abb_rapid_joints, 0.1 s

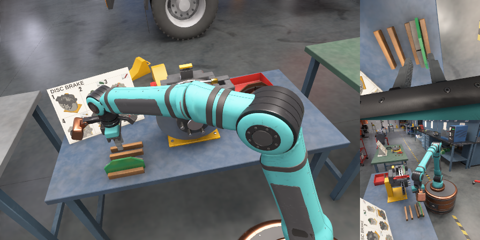R joints -51 17 88 0 74 -38, 538 593 185, 0 0 -100, -100 1 0, 30. Base. Camera -136 391 861, 74 -6 -67, -16 -98 -10
MoveAbsJ [-51.3,17.0,88.4,-0.2,74.4,-38.3], vmax, fine, tool0;
g_MoveTo 29.9;
Set_base [0.0,0.0,0.0];

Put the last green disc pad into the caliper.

MoveAbsJ [-52.1,18.4,89.9,0.0,71.3,-37.5], vmax, fine, tool0;
